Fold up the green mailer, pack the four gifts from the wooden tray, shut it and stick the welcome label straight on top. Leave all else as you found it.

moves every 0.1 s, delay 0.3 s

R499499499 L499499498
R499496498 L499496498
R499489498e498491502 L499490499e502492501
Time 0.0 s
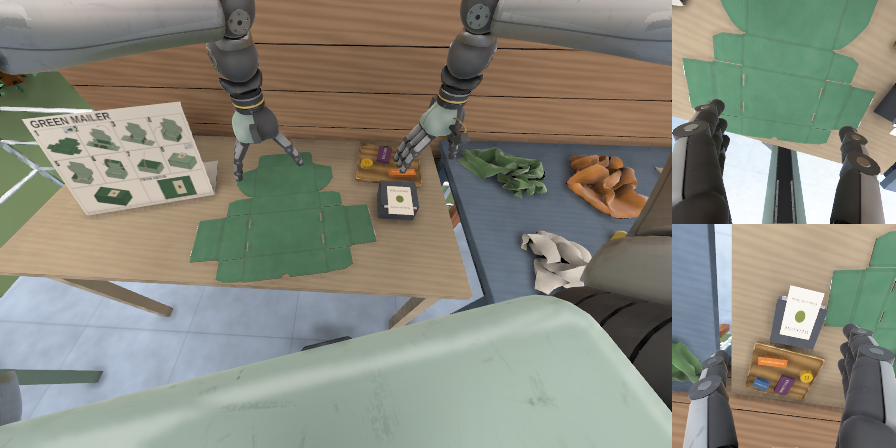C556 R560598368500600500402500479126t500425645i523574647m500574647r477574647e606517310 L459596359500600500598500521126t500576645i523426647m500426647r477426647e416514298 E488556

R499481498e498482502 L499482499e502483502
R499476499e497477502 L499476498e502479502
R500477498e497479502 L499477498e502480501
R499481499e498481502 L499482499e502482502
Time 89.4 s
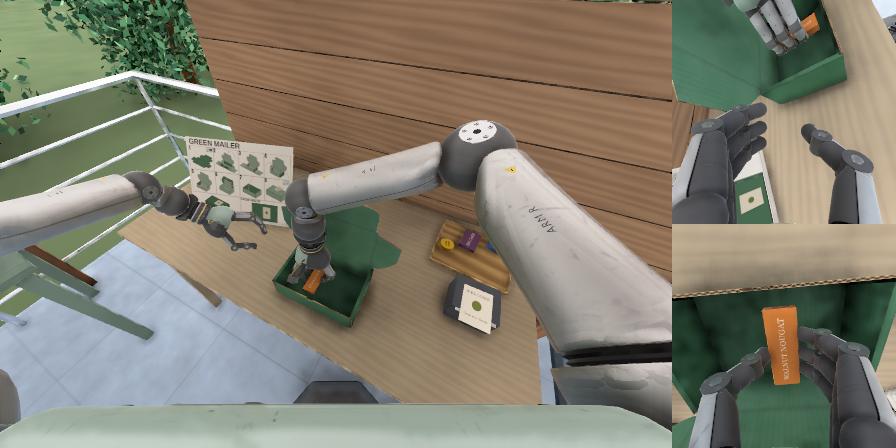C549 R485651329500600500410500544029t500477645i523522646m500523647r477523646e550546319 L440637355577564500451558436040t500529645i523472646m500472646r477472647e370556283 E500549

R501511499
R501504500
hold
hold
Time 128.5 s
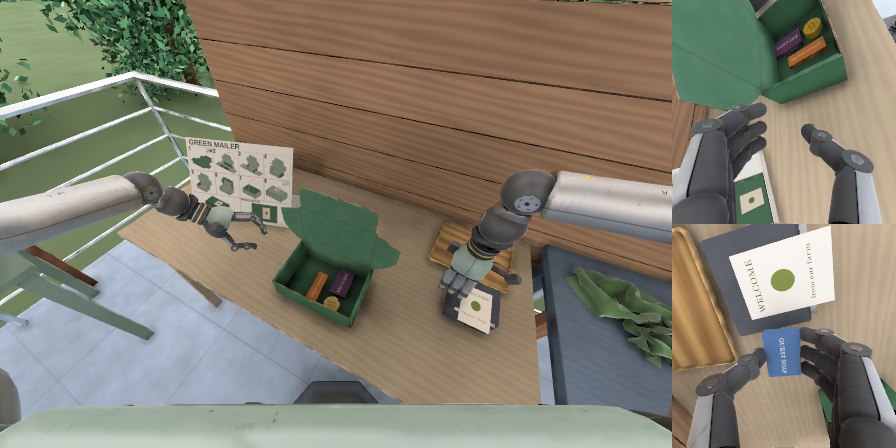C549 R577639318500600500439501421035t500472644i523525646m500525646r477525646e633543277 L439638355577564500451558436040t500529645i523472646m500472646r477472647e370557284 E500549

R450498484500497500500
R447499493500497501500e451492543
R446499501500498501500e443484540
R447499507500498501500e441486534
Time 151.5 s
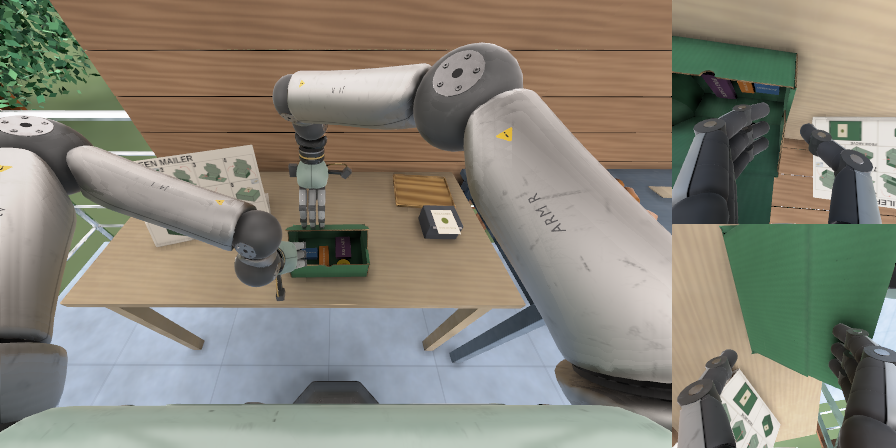C549 R484611360497599486501486401110t500435645i523563647m500563647r477562647e534523311 L465633335502580559400506496036t500528644i523474646m500475646r477475646e401540310 E500549

R502505493 L471501519493510486500
R503510488i500502500 L475502535492510482500
R503515485501500501500e515501505 L480504548492510480500
R502517485502500501500i500502499 L484506554492509480500
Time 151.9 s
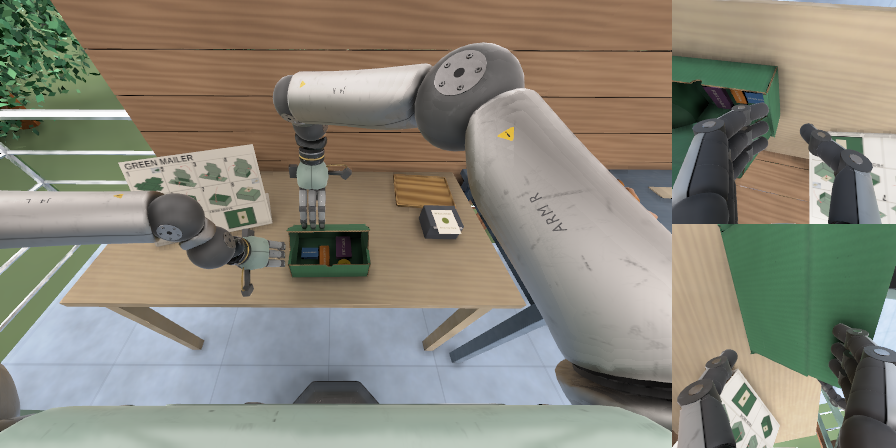C549 R485612360497599486501486401110t500435645i523563647m500563647r477562647e535523311 L453633336519586547402518507036t500528644i523474646m500474646r477474646e371545284 E500549

R502518485502500500500 L491508555493507481500
R501518485502500500500 L502511552493505484500e526509540
R501519485503500500500 L509513551493503487500
R501520486503500501500 L513515550492503488500
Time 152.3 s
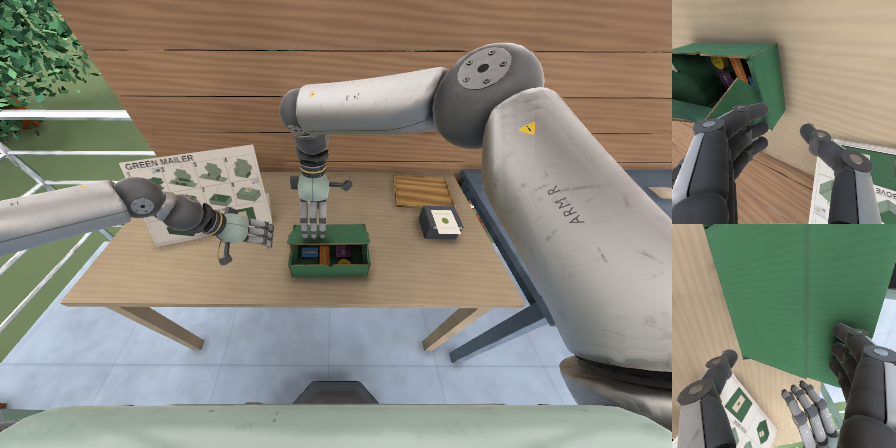C549 R485618355497599488501488401110t500435645i523563647m500563647r477562647e542524314 L444636355548582531412545516036t500528644i523474646m500474646r477474646e366550276 E500549

R502522487503500501500 L518520545490502491500
R502521489503500500500 L524525539487500497500
R501521489503500500500 L531527529486499502500
R501519491504500501500 L536526519487499504500
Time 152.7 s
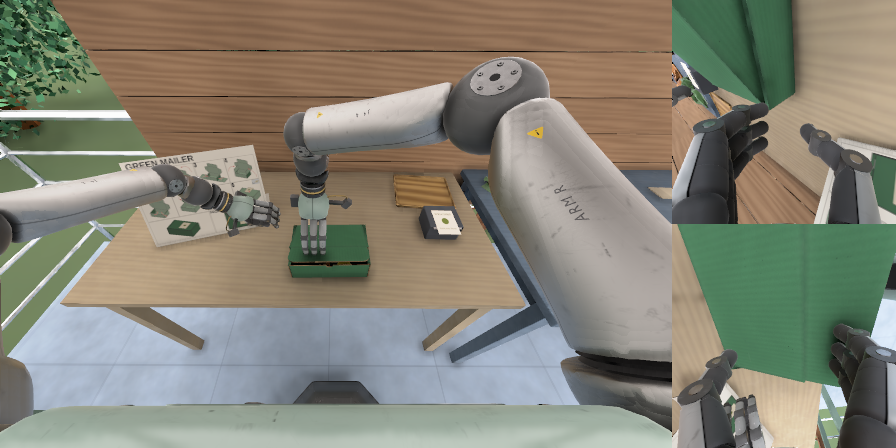C549 R485627349497600491501491400110t500435645i523563646m500563647r477562647e547527315 L447642377566573518425565515036t500528644i523474646m500474646r477474646e380556295 E500549

R501518492504500501500i500501501 L539521510491499504500
R501516494504500500500 L540515501
R500515495504500500500 L535509494
R500514496503500500500 L525506488
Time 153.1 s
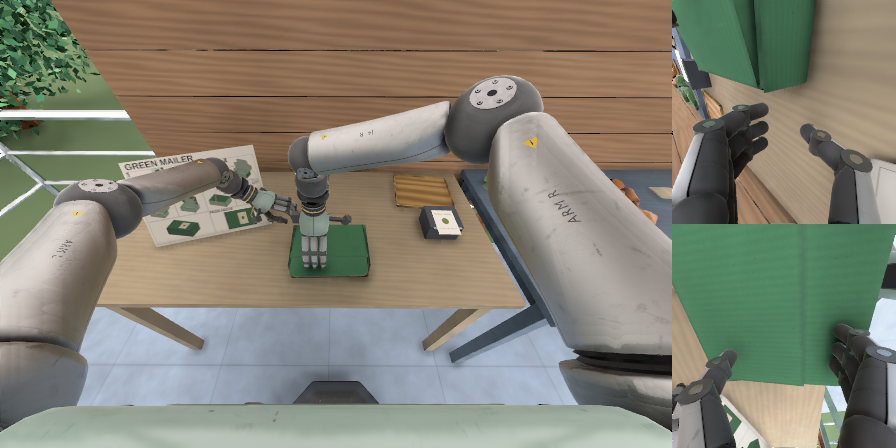C550 R485636345497600496501496400110t500435645i523563646m500563647r477562647e549532316 L460654390567574502426567503036t500528644i523474646m500474646r477474646e411566313 E500549

R501510497502500500500i500499500 L514502489
R501505498
hold
L501499498
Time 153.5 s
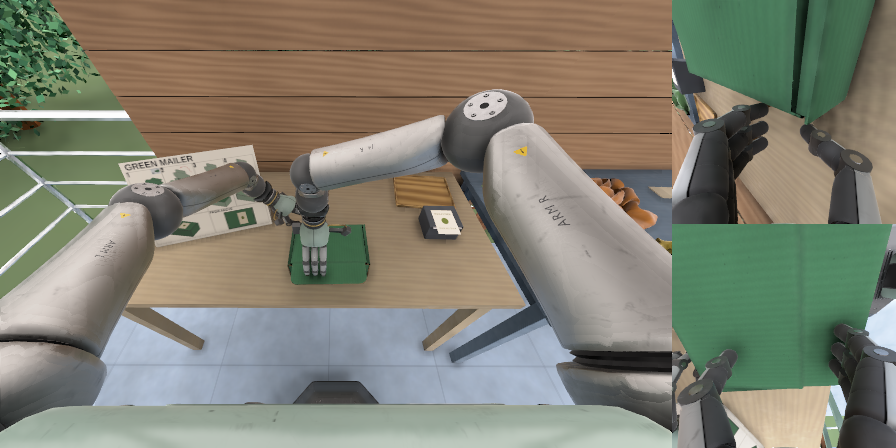C549 R484643343497600501501501400110t500435645i523564647m500563647r477562647e548536317 L474660389566575500425566500036t500528644i523474646m500474646r477474646e418569315 E500549

hold
Ri500499500
hold
Ri500498500
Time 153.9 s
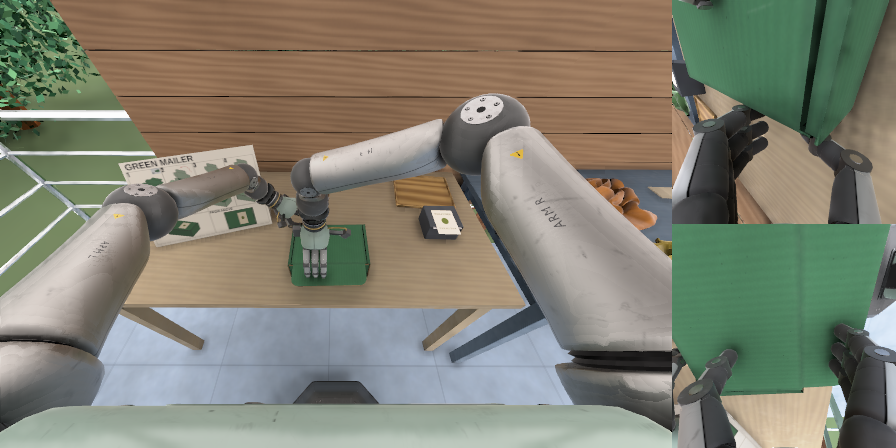C549 R485645343497600501501501400110t500435645i523564647m500563647r477562647e549536318 L476660388566575501425566500036t500528644i523474646m500474646r477474646e417569315 E500549

R502499500 L501497498
hold
hold
hold
R499505499508500500500
